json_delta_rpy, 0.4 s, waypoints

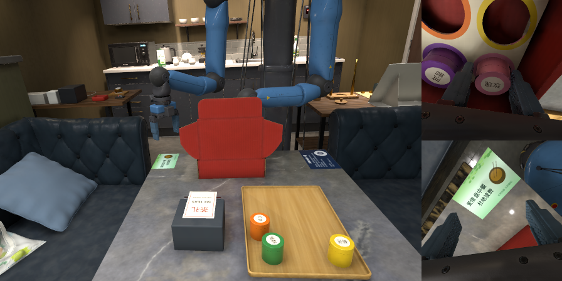R 420 -270 871, 0 0 -100, -98 17 0, 94. L 366 68 796, 21 13 -97, -50 86 0, 52. Base. Camera 1155 418 1226, -78 -51 -37, -53 85 -5

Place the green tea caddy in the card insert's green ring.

{"left": {"position": {"x": -4.6, "y": 6.3, "z": 69.1}, "rotation": {"roll": -0.8, "pitch": -0.2, "yaw": -1.5}}, "base": {"forward": 0.1, "left": 0.1, "turn_left": 0.0}}
